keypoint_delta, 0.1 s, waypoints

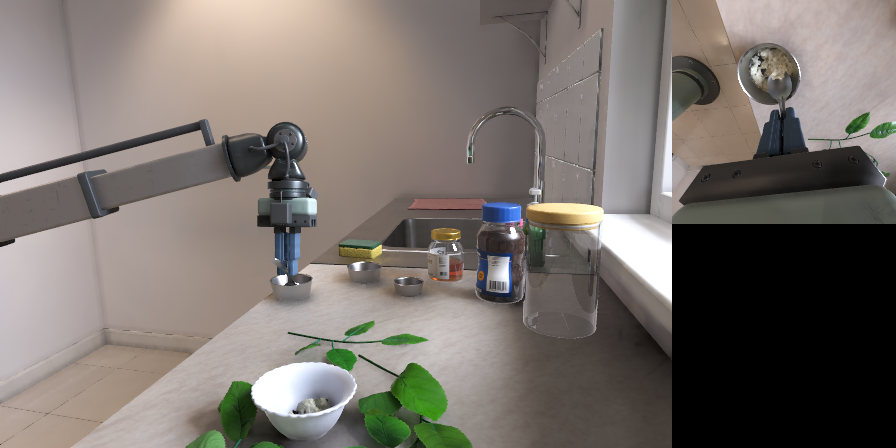R -93 220 812, -4 99 -16, 98 0 -21, 8. Camera 288, -1 17 98, 100 4 0

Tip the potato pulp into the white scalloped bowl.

R489513474522502555506502556
